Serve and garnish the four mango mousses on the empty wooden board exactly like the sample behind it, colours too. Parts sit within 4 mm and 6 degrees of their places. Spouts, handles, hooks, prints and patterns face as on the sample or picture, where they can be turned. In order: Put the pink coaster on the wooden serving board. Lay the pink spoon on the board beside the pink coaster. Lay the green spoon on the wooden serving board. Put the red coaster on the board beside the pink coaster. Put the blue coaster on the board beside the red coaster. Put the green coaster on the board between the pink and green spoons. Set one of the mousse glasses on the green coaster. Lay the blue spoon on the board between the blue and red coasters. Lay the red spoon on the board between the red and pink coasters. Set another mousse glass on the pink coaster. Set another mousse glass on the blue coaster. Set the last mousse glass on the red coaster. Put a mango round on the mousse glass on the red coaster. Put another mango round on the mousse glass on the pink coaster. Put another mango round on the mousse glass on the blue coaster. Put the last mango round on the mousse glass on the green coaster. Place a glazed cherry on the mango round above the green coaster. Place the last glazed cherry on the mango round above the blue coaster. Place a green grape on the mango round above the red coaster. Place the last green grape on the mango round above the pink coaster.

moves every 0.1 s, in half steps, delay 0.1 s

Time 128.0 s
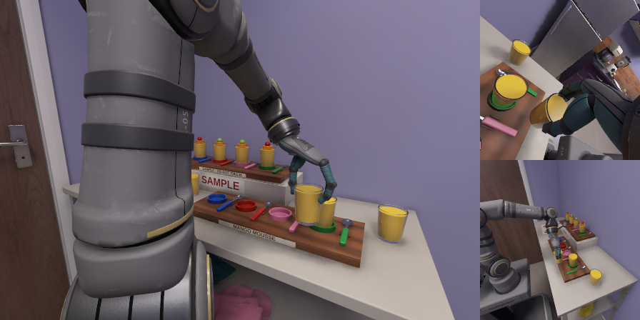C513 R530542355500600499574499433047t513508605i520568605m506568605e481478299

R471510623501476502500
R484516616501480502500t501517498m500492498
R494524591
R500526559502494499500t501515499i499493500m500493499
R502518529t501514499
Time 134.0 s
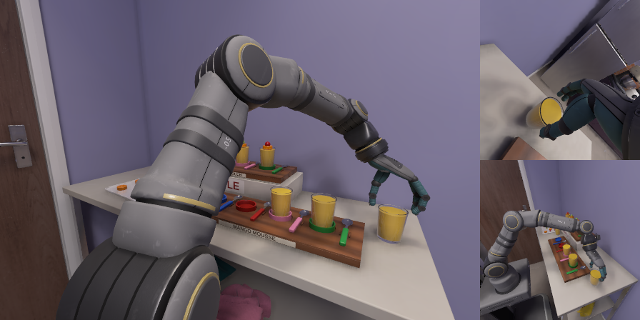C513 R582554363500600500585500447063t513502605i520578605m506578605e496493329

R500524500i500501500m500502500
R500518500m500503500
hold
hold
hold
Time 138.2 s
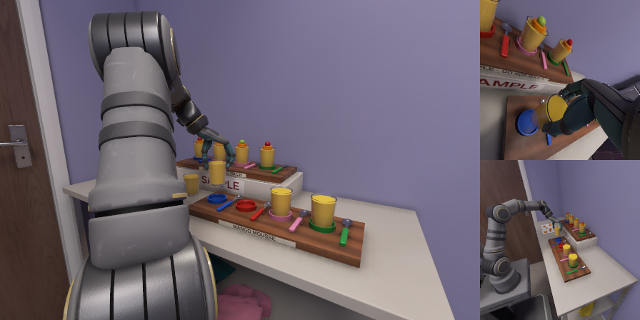C513 R482543409500600500598500521047t512508605i520567605m505567605e467487323

R502514499
hold
hold
hold
R504506499500498500500
R504514499
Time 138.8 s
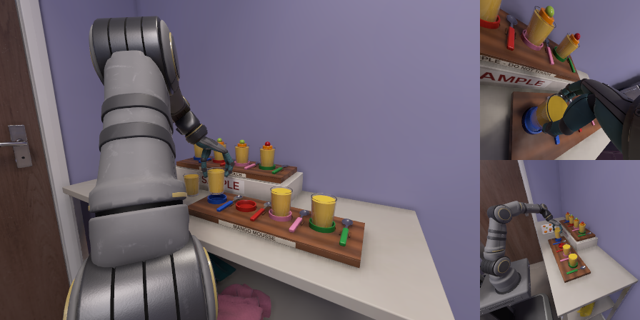C513 R482548409500600500598500522047t512508605i520567605m505567605e467487324

R504522499
R504524499
R504522499
R504516499
R502508499
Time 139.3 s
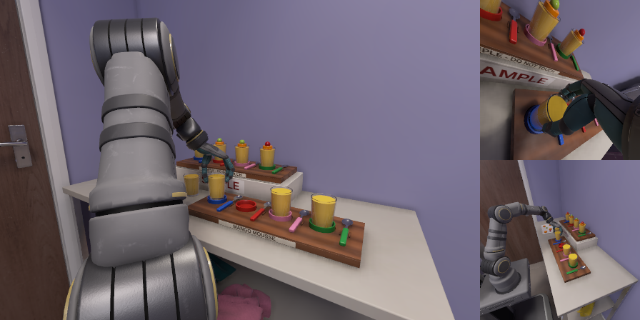C513 R482552409500600500597500522047t512508605i520567605m505567605e467488325

hold
Rt500518498m501491498
hold
hold
R502498499t500509499i500496499m500495499
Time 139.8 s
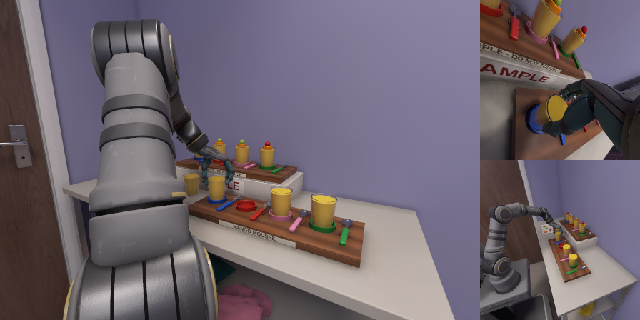C513 R482554409500600500597500522047t512508605i520567605m506567605e467488325

Rt501500500i500500501m499500500
Rt501499500i500501500m499501500
Rt500499500i500502500m499502500
Rt500498500i500502500m500502500
R502496499t500498500i500503500m500503500
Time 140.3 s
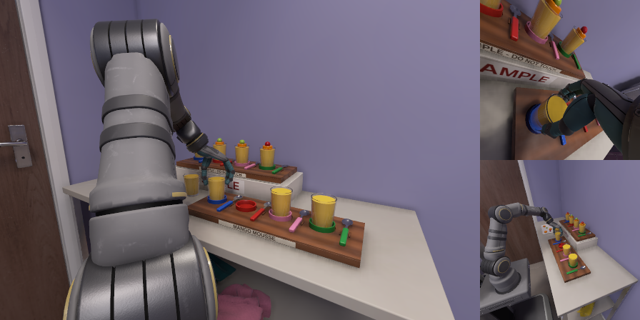C513 R482554409500600500597500522051t513505605i520569606m505569606e467488325

R502486499t500492500i500509500m500510500
R502472499t500492500i500510500m500511500
R502450499t500495500
R502436499
R502438499
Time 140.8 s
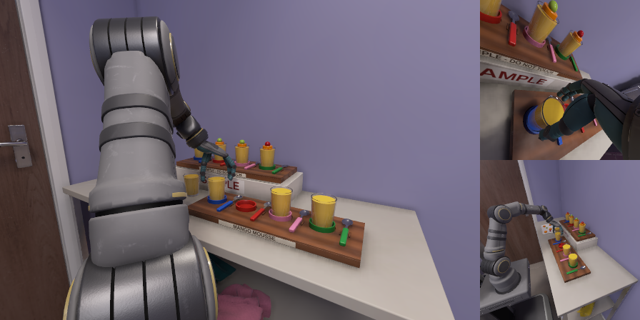C513 R482549409500600500597500522069t512497605i520579606m505580606e467487324

R502452499
R504474499498500501500
hold
R502498499
hold
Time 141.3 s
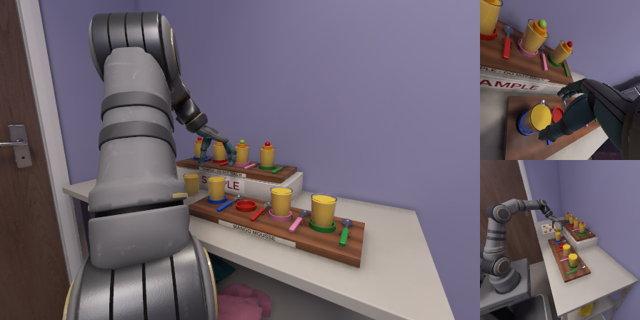C513 R482540409500600500597500522070t512498605i520580606m505581606e468487323

hold
B500503500
B498512500
B496525500
B493538501
B492549501
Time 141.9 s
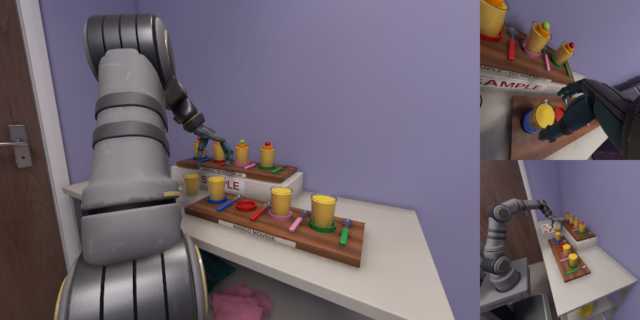C513 R478540411500600500597500522070t512498605i520580606m505581606e463487325

B491557501
B490562500
B489564500
R502498499 B489564500
B490560501
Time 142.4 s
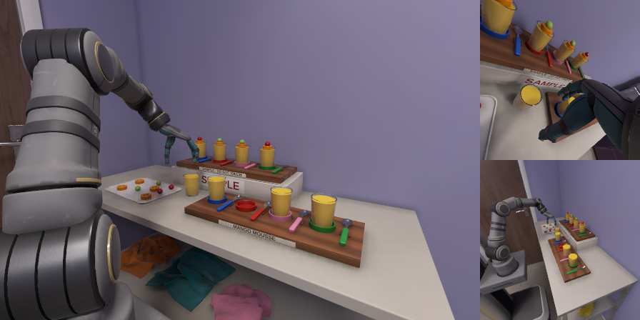C513 R450540423500600500597500523070t512498605i520580606m505581606e436487337

B492553501
B493543501
B495532500
B497519500
hold
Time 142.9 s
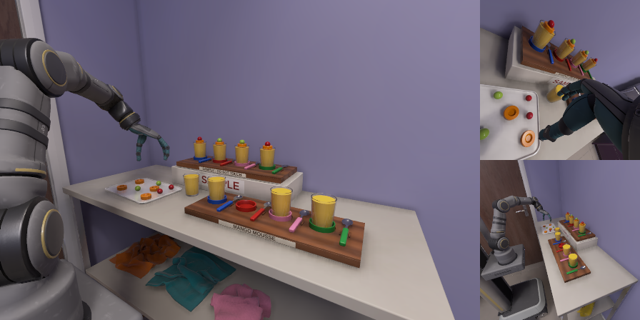C513 R425540433500600500597500523070t512498605i520580606m505581606e412487347

hold
hold
hold
hold
hold
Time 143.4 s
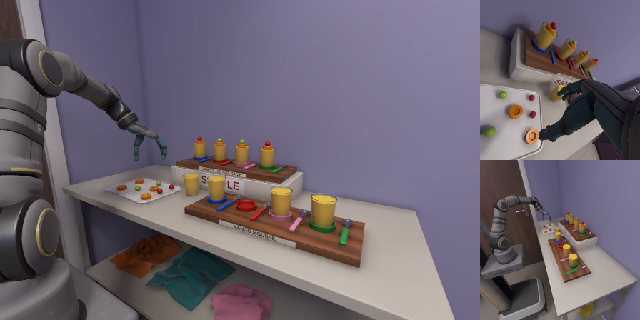C513 R424540434500600500597500523070t512498605i520580606m505581606e410487348

hold
R515502499500502500500
R532504499500506500500
R560510502500512500500
R584516502501518502500
R603520504502524499500
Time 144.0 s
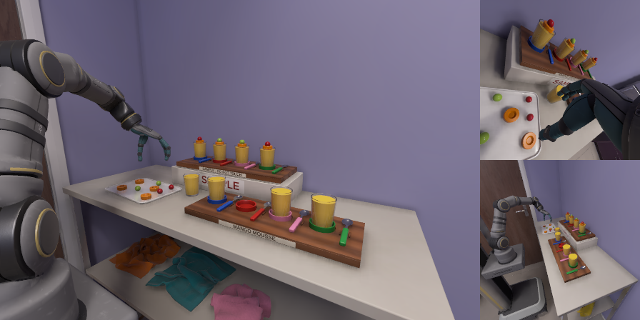C513 R428541434500600499598500520070t512498605i520580606m505581606e411487348

R613522502502528499500
R609526502500528500500
R600530501500524500500
R573532502500516500500
R545530501
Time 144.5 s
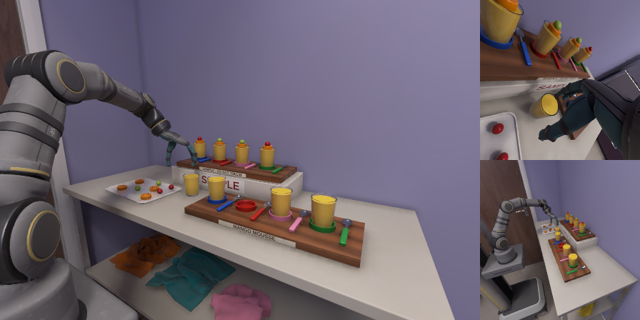C513 R451546435500600500600500500070t512498605i520580606m505581606e416490354

R520518502
R508508499
hold
hold
hold
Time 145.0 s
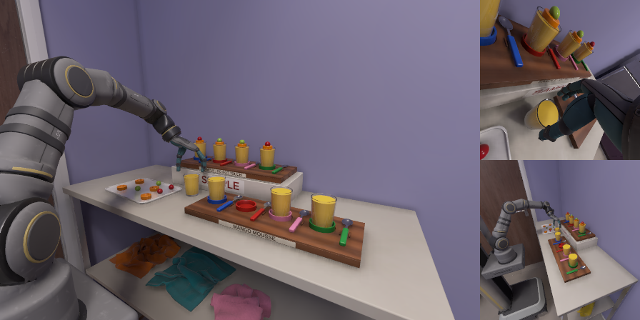C513 R457550435500600500600500497070t512498605i520580606m505581606e417492356

R502504499i500502500
R502510499t500507501i500499500m500497500
R502520499500502500500t500502500i500499500m500498500
R502526499t500504501
R502530499t501512500i499495500m500494499
R502530499t500498500i500501500m501500500
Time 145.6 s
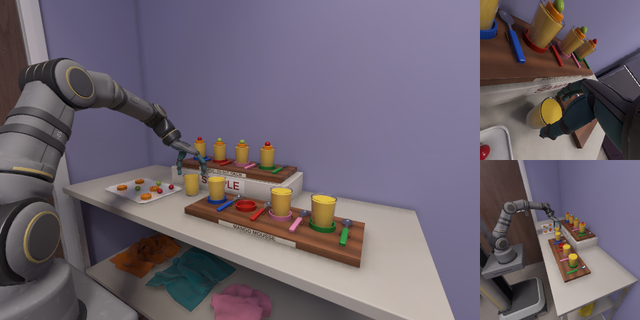C513 R457554435500600500600500496065t512502605i520580606m505579606e417492357

R502524499t500505500i500498500m500497500
R502518499t500493499i500501499m500503500
hold
R502504499t500495499m500502500
Ri500501500
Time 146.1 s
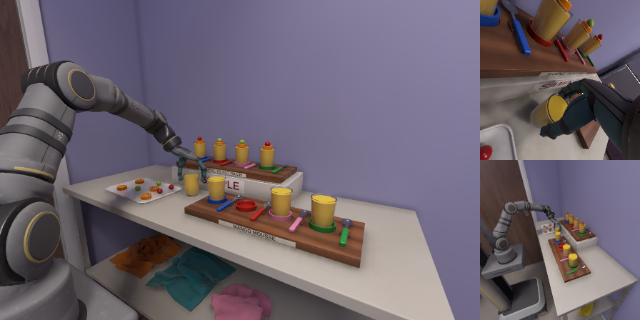C513 R457559435500600500600500496064t513502605i520578605m505578605e417493358

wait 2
Rt500506500i500493500m500494500
Rt500511500i500488500m500489500
Rt500502500i500499500m500498500
Rt500508500i500497500m500497500
Rt501517499i499493500m500493499
